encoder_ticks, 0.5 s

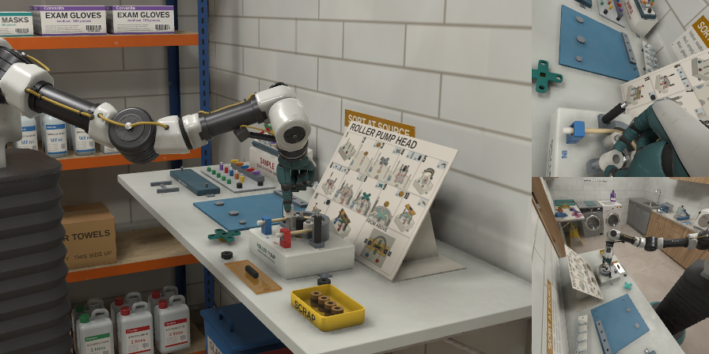R joints 49 53 49 70 -97 -70, 465 -592 134, 0 0 -100, 71 70 0, 7, tips 15 30 124, 16 61 125, 7 44 63, -10 42 56, -22 42 51. Torso joints 433. Base. Camera -451 -1739 554, 58 78 -24, 80 -60 0
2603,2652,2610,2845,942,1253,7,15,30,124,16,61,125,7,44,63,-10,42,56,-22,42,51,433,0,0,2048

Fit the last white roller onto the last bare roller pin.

2587,2658,2629,2859,945,1264,0,17,44,120,17,50,120,7,45,63,-11,43,56,-21,41,52,433,0,0,2048
